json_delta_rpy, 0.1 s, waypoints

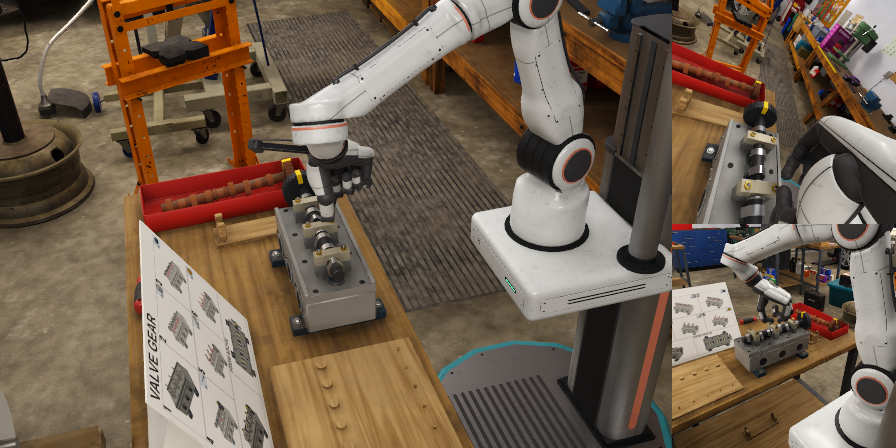R 515 0 174, 0 0 -100, -42 -91 0, 0, tips 23 51 154, 25 84 157, 9 61 97, -14 57 85, -31 58 76. Base. Camera 758 1172 958, -17 -81 -56, -97 24 -5

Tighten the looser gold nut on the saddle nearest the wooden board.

{"arm": {"position": {"x": 10.8, "y": 20.8, "z": 11.0}, "rotation": {"roll": 0.3, "pitch": 0.0, "yaw": 29.8}, "grip": 0.01, "thumb": {"thumb_x": 1.0, "thumb_y": -0.7, "thumb_z": 1.0}, "index": {"index_x": -0.1, "index_y": -0.1, "index_z": -0.1}, "middle": {"middle_x": 0.0, "middle_y": -1.1, "middle_z": 5.4}, "ring": {"ring_x": 0.0, "ring_y": 0.1, "ring_z": 5.6}, "little": {"little_x": 0.8, "little_y": -1.5, "little_z": 6.1}}, "base": {"forward": 0.1, "left": 0.0, "turn_left": 0.0}}
